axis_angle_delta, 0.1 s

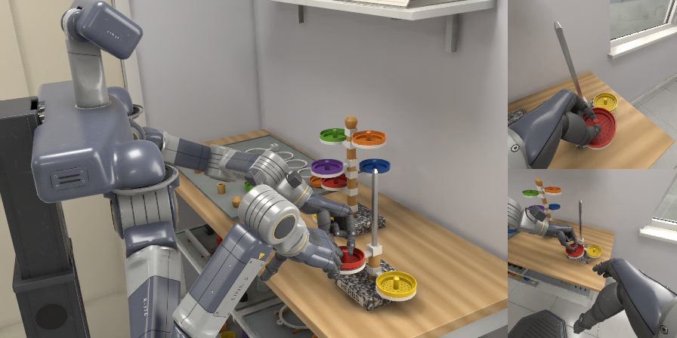R 322 -292 1072, -13 48 -87, 99 12 -9, 96, tips 15 -12 123, 21 106 124, 4 106 125, -13 107 122, -28 104 102. L 493 -132 984, 4 -48 -88, -99 7 -8, 0, tips 16 -36 124, 16 -57 126, 7 -45 63, -10 -43 56, -22 -42 51. Base. Camera 8 -1141 1631, 26 89 -37, 95 -31 -7

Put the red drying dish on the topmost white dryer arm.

right position: 0.0 0.0 0.0; thumb: 0.0 0.0 0.0
left position: 0.0 0.0 0.0; gripper: 0.0; thumb: 0.0 0.1 0.0; index: 0.0 0.1 0.0; middle: 0.0 0.0 0.0; ring: 0.0 0.1 0.0; little: 0.0 0.0 0.0
base: 0.0 0.0 0.0
